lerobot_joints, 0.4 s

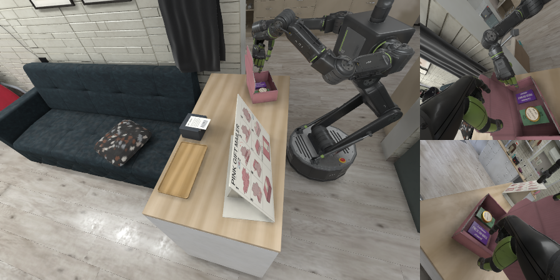R joints 84 36 -69 79 104 -75 -50, 554 -119 103, 14 0 -99, 3 100 0, 40, tips 15 8 125, 15 82 126, 6 44 75, -10 40 66, -21 39 60. L joints 96 19 -58 66 95 -82 -28, 575 26 263, 16 -7 -99, -26 96 -10, 46, tips 15 -4 125, 15 -87 126, 6 -44 74, -10 -40 67, -21 -39 60. Torso joints 366. Base. Camera 852 985 761, 5 -65 -75, -99 7 -13
{"right_j1.pos": 83.8, "right_j2.pos": 36.0, "right_j3.pos": -69.0, "right_j4.pos": 78.8, "right_j5.pos": 103.7, "right_j6.pos": -75.2, "right_j7.pos": -50.5, "right_grip.pos": 41, "right_thumb_x.pos": 15.4, "right_thumb_y.pos": 8.2, "right_thumb_z.pos": 124.6, "right_index_x.pos": 15.2, "right_index_y.pos": 82.2, "right_index_z.pos": 125.6, "right_middle_x.pos": 6.3, "right_middle_y.pos": 43.8, "right_middle_z.pos": 74.6, "right_ring_x.pos": -10.1, "right_ring_y.pos": 40.3, "right_ring_z.pos": 66.4, "right_little_x.pos": -21.1, "right_little_y.pos": 38.9, "right_little_z.pos": 59.9, "left_j1.pos": 96.4, "left_j2.pos": 19.0, "left_j3.pos": -57.9, "left_j4.pos": 65.8, "left_j5.pos": 94.6, "left_j6.pos": -81.9, "left_j7.pos": -27.9, "left_grip.pos": 48, "left_thumb_x.pos": 15.2, "left_thumb_y.pos": -4.4, "left_thumb_z.pos": 124.7, "left_index_x.pos": 15.3, "left_index_y.pos": -86.6, "left_index_z.pos": 125.5, "left_middle_x.pos": 6.3, "left_middle_y.pos": -43.6, "left_middle_z.pos": 74.4, "left_ring_x.pos": -10.2, "left_ring_y.pos": -40.0, "left_ring_z.pos": 66.6, "left_little_x.pos": -21.0, "left_little_y.pos": -39.3, "left_little_z.pos": 60.0, "t1.pos": 366.2, "forward.pos": 0.0, "left.pos": 0.0, "turn_left.pos": 0.0}

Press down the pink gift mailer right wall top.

{"right_j1.pos": 83.6, "right_j2.pos": 36.1, "right_j3.pos": -68.9, "right_j4.pos": 78.7, "right_j5.pos": 103.7, "right_j6.pos": -75.1, "right_j7.pos": -50.7, "right_grip.pos": 28, "right_thumb_x.pos": 15.4, "right_thumb_y.pos": 17.8, "right_thumb_z.pos": 124.6, "right_index_x.pos": 15.3, "right_index_y.pos": 70.8, "right_index_z.pos": 125.0, "right_middle_x.pos": 6.3, "right_middle_y.pos": 43.7, "right_middle_z.pos": 73.5, "right_ring_x.pos": -10.2, "right_ring_y.pos": 40.4, "right_ring_z.pos": 65.4, "right_little_x.pos": -21.3, "right_little_y.pos": 38.6, "right_little_z.pos": 60.1, "left_j1.pos": 97.5, "left_j2.pos": 22.6, "left_j3.pos": -61.1, "left_j4.pos": 77.7, "left_j5.pos": 77.3, "left_j6.pos": -69.6, "left_j7.pos": 5.7, "left_grip.pos": 28, "left_thumb_x.pos": 15.2, "left_thumb_y.pos": -17.1, "left_thumb_z.pos": 124.6, "left_index_x.pos": 15.3, "left_index_y.pos": -75.6, "left_index_z.pos": 125.5, "left_middle_x.pos": 6.3, "left_middle_y.pos": -43.8, "left_middle_z.pos": 75.0, "left_ring_x.pos": -10.3, "left_ring_y.pos": -40.0, "left_ring_z.pos": 66.1, "left_little_x.pos": -21.3, "left_little_y.pos": -39.6, "left_little_z.pos": 60.6, "t1.pos": 367.8, "forward.pos": 0.0, "left.pos": -0.1, "turn_left.pos": 0.0}
